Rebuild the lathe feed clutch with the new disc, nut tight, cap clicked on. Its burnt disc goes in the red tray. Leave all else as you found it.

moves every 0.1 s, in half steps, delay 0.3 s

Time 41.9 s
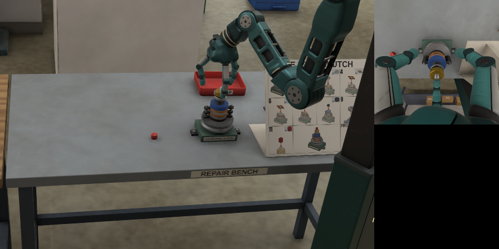C531 R547727688500600499595500468090t500449652i544525652m450529652e603700639

R524500540m516491499
R511500538m517490498
R499500531
R490500519m499501500
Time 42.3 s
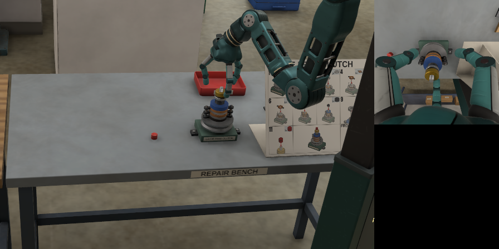C531 R552728692500600499595500468088t500449652i544525652m452528653e603700640

R481498507m491505501
R473498498m490506501
R470500493
R463500484m494504501
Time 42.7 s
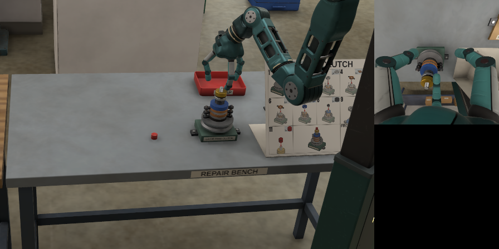C531 R552728698500600500595500468077t500449652i544525652m466520651e602700643

R459502473m491505501
R463504464m488507502
R472506459m485508502
R487506462m484509502
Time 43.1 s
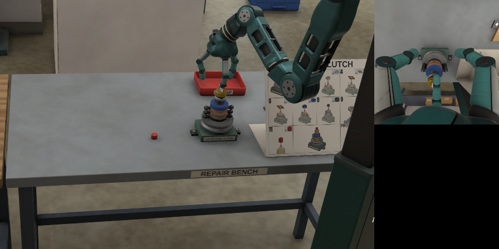C531 R546727697500600500595500469078t500449652i544525652m465520651e598699645

R501502471m485509500
R512498483m498501499
R521500491m504497499
R525502500m506496500
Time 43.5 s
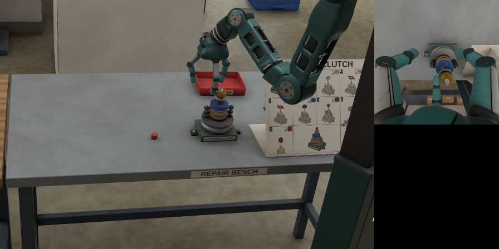C531 R540727690500600500595499468086t500449652i544525652m454526653e598699643

R530500507
R535500517
R537500526m506497500
R534500533m509495500
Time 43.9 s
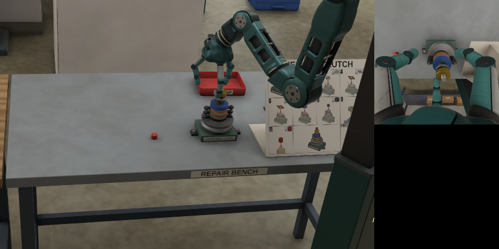C531 R545727688500600500595500468088t500449652i544525652m452528652e602700640

R527500537m512493500
R512500534m514492499
R501500529m513493499
R490500519m502499500
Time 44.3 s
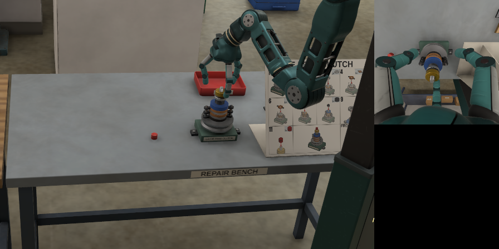C531 R552727692500600500595500468091t500449652i544525652m448530653e603700640

R481498508m497502501
R475498498m495503501
R469498491
R461500482m494504500
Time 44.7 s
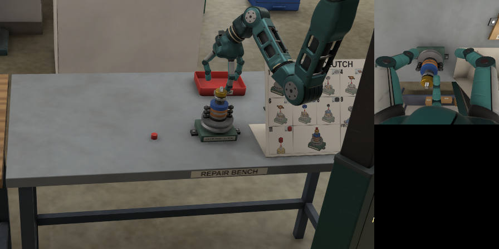C531 R552727697500600500595500468081t500449652i544525652m461523652e602700643

R457502473m490505500
R463504464m487507501
R474504459m484509501
R489504463m483510501
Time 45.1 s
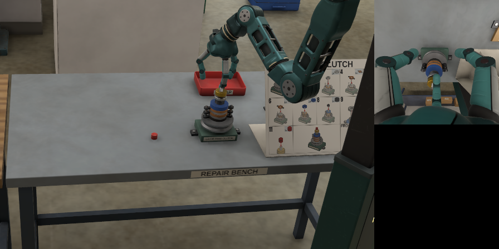C531 R545727697500600500595500469078t500449652i544525652m465520651e598699645

R501502471m485509500
R512498483m498501500
R519500492m505497500
R525500500m507496500
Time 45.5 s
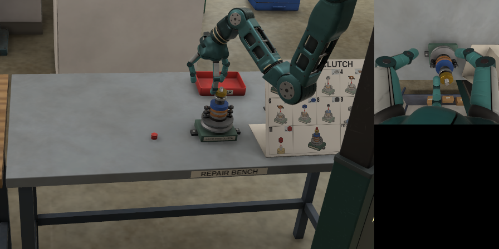C531 R540727690500600500595500468089t500449652i544525652m452528652e599699642

R529502508
R527500510
Rm506497500
Rm508495500
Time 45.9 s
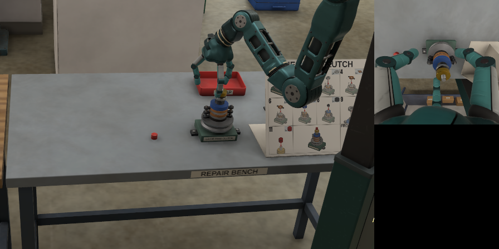C531 R544727688500600500595500468088t500449652i544525652m452528652e602700640

Rm510494500
Rm511494500
Rm512493500
R500500500m513492500
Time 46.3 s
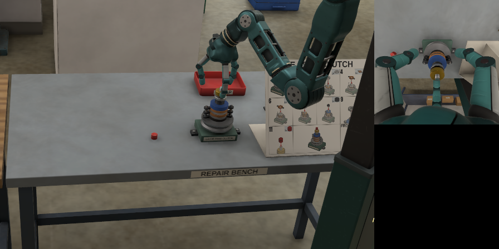C531 R547727689500600500595500468090t500449652i544525652m450529652e602700639

R504500489m514492499
R507500478t500504500i496498500m502499500
R507498470t500510500i491495500m497502500
R506498466t500512500i490494500m493504500
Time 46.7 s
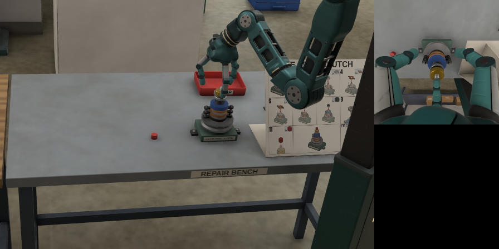C531 R547727688500600500595500468089t500449652i544525652m451528653e603700639

R505500470t500512500i490494500
R503500479500506500500t500502500i498499500m505497500
R502500489500524500500t500508498i488493497m519489498
R500500498500532500500t500503500i497498500m503498500
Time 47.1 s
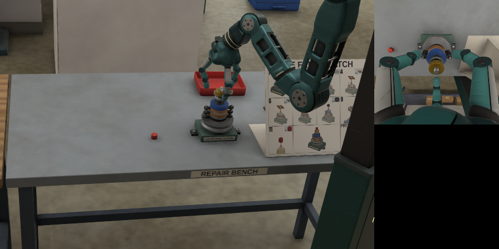C531 R549727683500600500595500468077t500458652i537521652m452527653e606701635

R499500502500522500500i497498500m501499500
Rt500500501i501501501m502499501
R500500500m510494500
Rt500505500i497498500m504498500
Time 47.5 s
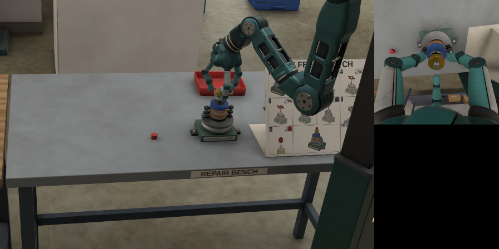C531 R549727680500600500590500456056t500467652i528516651m462522652e608701633

Rm505497500
Rt500505500i496498500m504497500
Rt500505500i497498500
Rt500505500i497498500m504497500
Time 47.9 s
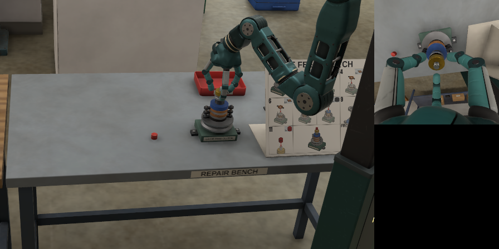C531 R549727680500600500588500453052t500469652i528516652m466520652e608701633

Rt500505500i496498500m504497500
Rt500501500m504497500
Rt500499500i497498501m504497500
Ri501500500m504497500
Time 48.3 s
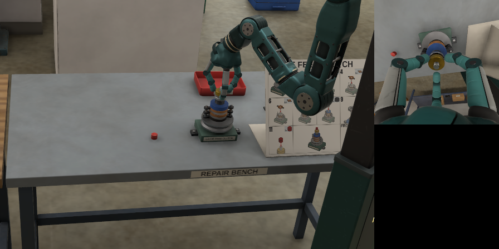C531 R549727680500600500588500453041t500475653i524514652m471517652e608701633

Rm504497500
Rm504497500
Rm504497500
Rm504497500
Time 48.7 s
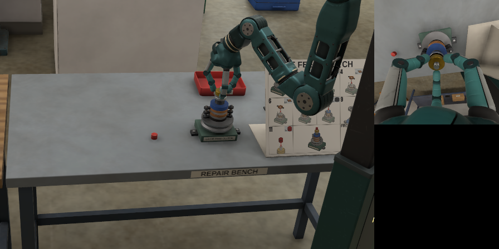C531 R549727680500600500588500453036t500474653i522513653m476514653e608701633

Rm505497500
Rt500507497i493496497m508496496
Rt500513495i485492494m514492492
R500500502500486500500t500514494i484491492m516491490
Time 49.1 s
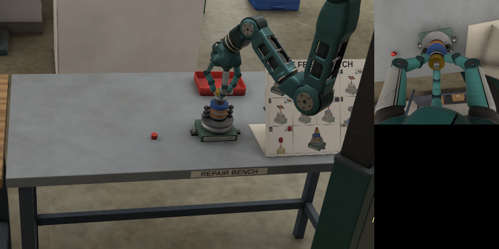C531 R549727680500600500588500453033t500474653i523513652m480511653e608701633

R500500500500452500500t500516493i482489491m519489489
R500498500500422500500t500518492i478488488m522487487
R500498500500408500500t500519491i477487487m523487486
R500498500500406500500t500522489i474485484m526485483
R500498500500406500500t500524488i471484482m529483481
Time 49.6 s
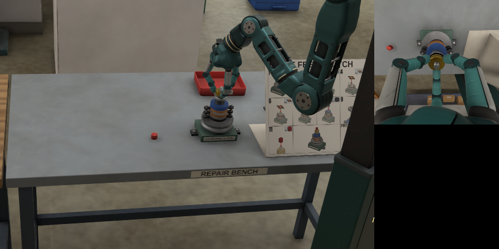C531 R549727680500600500598500482029t500476652i521512651m482511652e607701634

R498496500498420500500t500525487i470483480m530483479
R498494500498456500500
R498492500500486500500
hold
